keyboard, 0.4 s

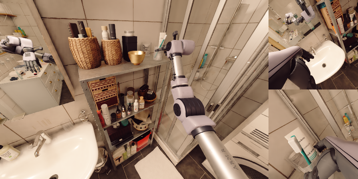R 185 131 712, -73 31 61, 64 0 77, 62, tips 15 11 125, 24 90 128, 5 86 126, -12 43 56, -28 40 51. L -344 302 -114, 0 100 0, 50 0 -86, 96, tips 15 12 123, 26 -105 124, 5 -106 125, -16 -106 122, -40 -102 103. Base. Head -30 34. Camera 1608, 0 57 82, 100 0 0

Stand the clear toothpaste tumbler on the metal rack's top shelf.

R> f4 x15 middle 0 0 1
